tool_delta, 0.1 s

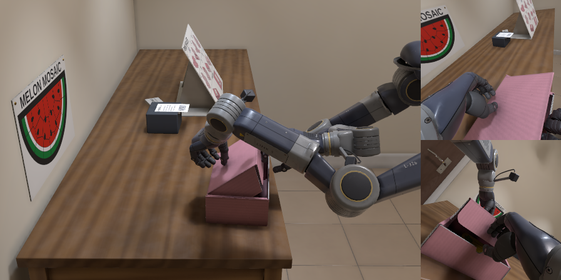R 152 569 1081, -69 71 12, -71 -70 7, 26, tips 15 26 124, 21 68 125, 4 67 125, -13 67 122, -27 70 110. L 19 565 1096, 30 91 29, 73 -2 -68, 14, tips 14 -33 124, 21 -62 125, 4 -62 125, -13 -63 122, -27 -65 109. Base. Camera 1464, 0 42 91, 100 1 0

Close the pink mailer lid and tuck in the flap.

R500500501500500500501t500500500i500503501m500500500r500499500 L500502504501499500507t502508501m500500500r500500500l500500500 B500500500
